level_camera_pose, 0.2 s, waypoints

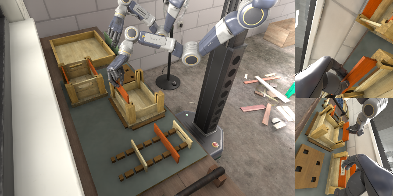R -202 522 1050, -41 91 -1, 3 0 -100, 61, tips 15 9 124, 24 84 126, 6 84 125, -10 40 66, -22 39 60. L -145 570 709, 18 89 -41, 86 6 51, 3, tips 15 -36 124, 23 -53 126, 7 -54 125, -10 -43 56, -22 -42 51. Base. Camera 1550, -1 68 73, 100 1 0
R449631513459591499503500400061t500500500i500500500m500500500r500500500l500500500 L464642427518589459586506551003t500500500i500500500m500500500r500500500l500500500 B500500500

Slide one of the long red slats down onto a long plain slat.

R449631513459591499503500400060m500499500r500499500 L464646427518590459586507551000t503486495i498509496m499506497l501501501
